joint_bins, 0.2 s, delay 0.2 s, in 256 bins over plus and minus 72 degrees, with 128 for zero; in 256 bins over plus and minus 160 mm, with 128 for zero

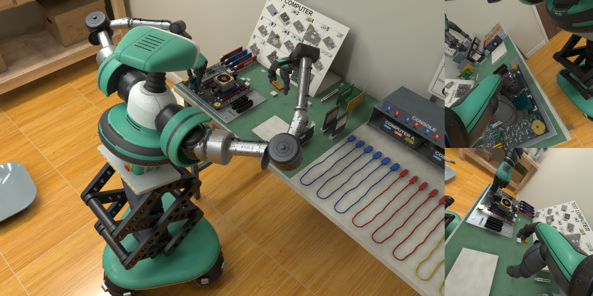R joints 125 65 -79 100 124 -84 -33, 493 -204 1030, 0 0 -100, 25 97 0, 70, tips 15 4 124, 23 89 125, 7 89 125, -10 41 67, -21 39 60. L joints -32 103 61 133 127 -62 -40, 372 144 906, 1 -1 -100, -1 100 -1, 18, tips 15 -24 124, 15 -69 125, 6 -45 63, -10 -42 56, -22 -42 51. Torso joints 127. Base. Camera -412 -952 1964, 43 51 -74, 76 -65 -1

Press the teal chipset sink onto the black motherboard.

128 128 128 128 128 128 128 185 128 128 128 128 128 128 128 128 128 128 128 128 128 128 128 127 127 127 128 127 129 129 8 128 128 128 128 128 128 128 128 128 128 128 128 128 128 128 128 128 128 128
